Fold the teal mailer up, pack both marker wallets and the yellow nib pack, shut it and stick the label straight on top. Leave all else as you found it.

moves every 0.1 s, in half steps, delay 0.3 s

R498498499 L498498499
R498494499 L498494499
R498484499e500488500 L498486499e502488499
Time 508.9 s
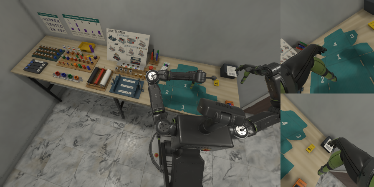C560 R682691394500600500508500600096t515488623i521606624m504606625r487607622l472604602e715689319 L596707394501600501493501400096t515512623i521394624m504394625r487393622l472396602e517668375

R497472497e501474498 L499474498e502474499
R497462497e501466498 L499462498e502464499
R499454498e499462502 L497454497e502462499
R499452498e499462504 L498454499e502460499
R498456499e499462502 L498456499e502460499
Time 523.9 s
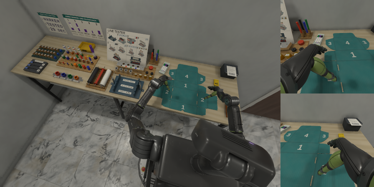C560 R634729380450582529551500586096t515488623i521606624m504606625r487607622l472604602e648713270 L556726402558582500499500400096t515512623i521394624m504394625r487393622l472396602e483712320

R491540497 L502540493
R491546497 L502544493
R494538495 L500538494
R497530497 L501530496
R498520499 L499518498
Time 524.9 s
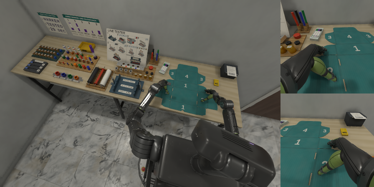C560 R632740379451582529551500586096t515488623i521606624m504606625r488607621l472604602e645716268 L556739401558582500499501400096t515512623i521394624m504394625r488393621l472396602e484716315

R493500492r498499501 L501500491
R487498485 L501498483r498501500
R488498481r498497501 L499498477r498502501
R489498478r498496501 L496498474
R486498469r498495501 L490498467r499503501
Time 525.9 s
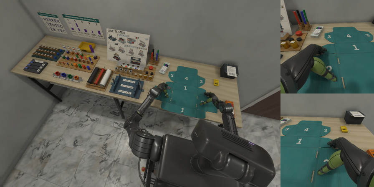C560 R628740370451582529551500586096t515488623i521606624m504606625r487608621l472604602e644719261 L554739391557582500499501400096t515512623i521394624m504394625r487392621l472396602e480718309

R480500450 L480500450r499503501
R480500450 L482500449
R478498450e505502456 L480500450
R480498454498498501500r500497501 L482500453
R489500470 L489500470
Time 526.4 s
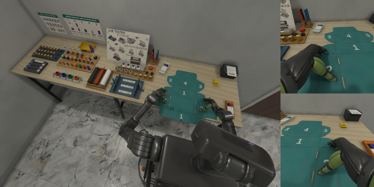C560 R623740357451582529551500586096t515488623i521606624m504606625r487607621l472604602e644722249 L549739378557582501499501400096t515512623i521394624m504394625r487393621l472396602e472721299

hold
Lr500503501
Rr499498501
R501496502r499499501 L501496502
R511480507499500502500 L497480509500502500500
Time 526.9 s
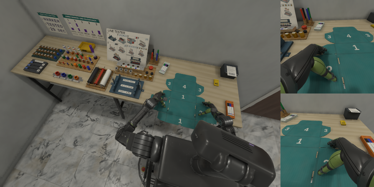C560 R620740349450582529551500586096t515488623i521606624m504606625r488606622l472604602e645722241 L546739370557582501499501400096t515512623i521394624m504394625r487393622l472396602e466721292

R524462516498500507500r499500500 L494464514505504503500
R529464520495502518500r501502499 L501468504512512507500r500499499
R529478520492502528500 L510484486519520513500r500498499
R527484521489502533500 L514494477522522516500
R527484521487502533500 L517496474524524516500e482488503
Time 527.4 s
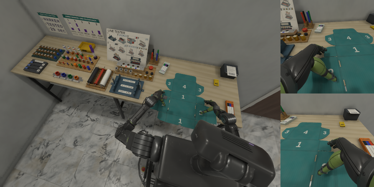C560 R623735352447580527551504586096t515488623i521606624m504606625r487605623l472604602e647721244 L545735372555583501497504400096t515512623i521394624m504394625r487396622l472396602e466720295

R527486521489504533500 L518496476524524516500r500499500
R525488520489504533500 L516496476524524516500
R524488518490502535500 L515496474524526516500
R524488518490502535500 L516496472522526516500
R522488518487504533500 L515496474522524516500
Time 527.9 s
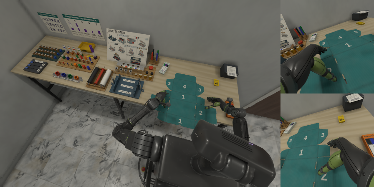C560 R630731358425563521548529583096t515488623i521606624m504606625r488607622l472604602e651717252 L549734367543590509473522406096t515512623i521394624m504394625r487393622l472396602e462717296

R520490519487504533500 L516498476524524516500
R519492515489504533500 L516498476524524516500
R517492514489502533500 L516498472524524516500
R514490512489502533500 L516496470524524516500
R514490512489502533500 L516498470522524516500
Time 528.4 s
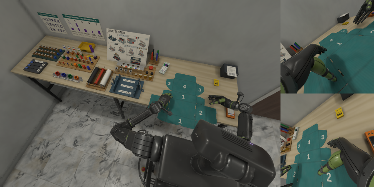C560 R636728363409538517536553577096t515488623i521606624m504606625r488607622l472604602e652714262 L553734361531593520448535422096t515512623i521394624m504394625r487393622l472396602e459715297

R514494510487504533500 L518498469522524516500
R514496510487504533500 L518500469524524516500
R511498509489502533500 L519500467524524516500
R511498507489502533500 L520500464522526516500
R511500507489504533500 L519500465522526516500
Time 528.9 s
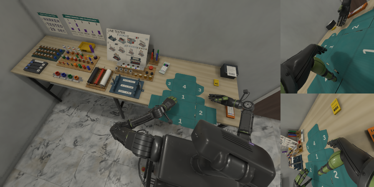C560 R640725367402509517518570569096t515488623i521606624m504606625r488607622l472604602e651711270 L558734353523591535426539445096t515512623i521394624m504394625r487393622l472396602e458714299

R509502508487504533500 L518502463524524516500
R508504506487502533500 L518504463524524516500
R508502506489502531500 L519506465522524516500
R503500503493502519500 L520506464522524516500
L519506465524524516500
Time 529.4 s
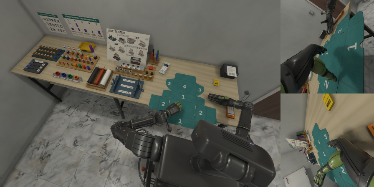C560 R643724369404480520495580560096t515488623i521606624m504606625r488607622l472604602e650707278 L564734344518585550410535473096t515512623i521394624m504394625r487393622l472396602e459713300

R499498498 L518506463524524516500
L520506463522526516500
L520506464522524516500
L519506465524524516500
L517506461524524516500
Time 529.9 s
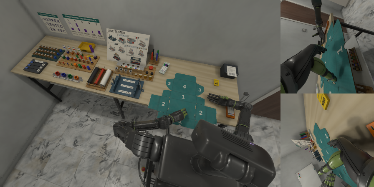C560 R644724370407469522486582556096t515488623i521606624m504606625r488607622l472604602e650704282 L569736335518575563403522501096t515512623i521394624m504394625r487393622l472396602e462714302

L516506464521522514500
L510502478511514509500
L502500493503506503500
hold
hold
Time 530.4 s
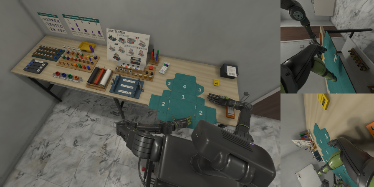C560 R644724370407470522487582556096t515488623i521606624m504606625r488607622l472604602e650704282 L575737327523564574403505525096t515512623i521394624m504394625r487393622l472396602e466716304

hold
hold
L498498501
L496500501
hold
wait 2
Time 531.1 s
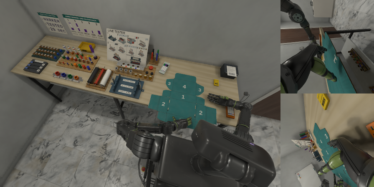C560 R644724370407470522487582556096t515488623i521606624m504606625r488607622l472604602e650704282 L575738326523564573404504527096t515512623i521394624m504394625r487393622l472396602e466715305

R499496498 L501510498
R500494500 L501524498
L501524498
L499518498
R499498498 L498514499
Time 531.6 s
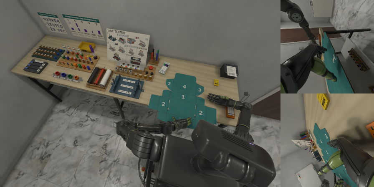C560 R644724370407470522487582556096t515488623i521606624m504606625r488607622l472604602e650704282 L575740327523564573404504527096t515512623i521394624m504394625r487393622l472396602e466715304

L498516499
L498516501
R494498502 L500516500
R474498512501500502500 Lt502500500
R455498524
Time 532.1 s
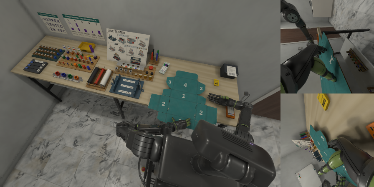C560 R644724370407470522487582556096t515488623i521606624m504606625r488607622l472604602e650703283 L575745327523564574404504527096t514513623i521394624m504394625r487393622l472396602e466716302

R446498529 L498498499t502499500
R442496530
R444496530
R447498531 L498496499t502499501
R447498531 L500482500
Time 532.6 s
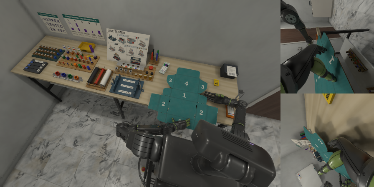C560 R635724376407469522486581556096t515488623i521606624m504606625r488607622l472604602e646705285 L575747327523564574404504527096t514513623i521394624m504394625r487393622l472396602e466717301

R448498528 L501468504
R467496516 L503458516
L506458527503502497500t499500500
L511470536508510493500
L512484538516518491500
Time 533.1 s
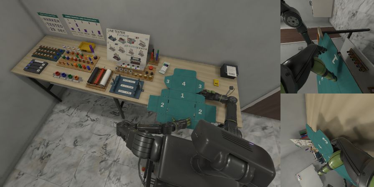C560 R621724384407469522486581556096t515488623i521606624m504606625r488607622l472604602e639706289 L575742328523564573404504527096t516512623i521394624m504394625r487393622l472396602e466716303

L510492541521522487500
L508498539523524485500
L508500539524526484500
L510500539523524487500
L511504536521522487500
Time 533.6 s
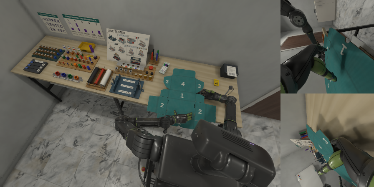C560 R620724384407469522486581556096t515488623i521606624m504606625r488607622l472604602e638706289 L579736338538551577409508541096t515512623i521394624m504394625r487393622l472396602e464710310

L509510531517520488500
L505520517510512493500
L501526504
L499526498502502499500
L499524498t503500500
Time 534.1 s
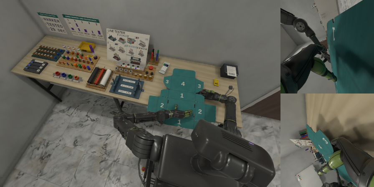C560 R620724384407469522486581556096t515488623i521606624m504606625r488607622l472604602e638706289 L582738348559531574420508560096t515512623i521394624m504394625r487393622l472396602e462707314

L499524498
Ri500498501 L500526500t509500501
L498528501t512499502
Ri501497501 L498530501496498501500t515498502
L498528501t519498502i503500500
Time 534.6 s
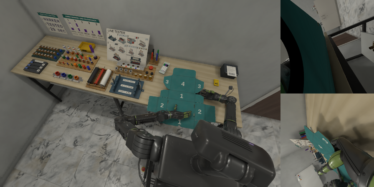C560 R620724384407469522486581556096t515488623i521607624m504606625r488607622l472604602e638706289 L583743348561529574421507561096t506513621i519394624m504394625r487393622l472396602e464710311

Ri501496501 Lt521498503i505500501
Lt523497503i506500501
Ri501496502 Lt524497503i507500501
Lt526496502i508501501
Lt526496502i509501501
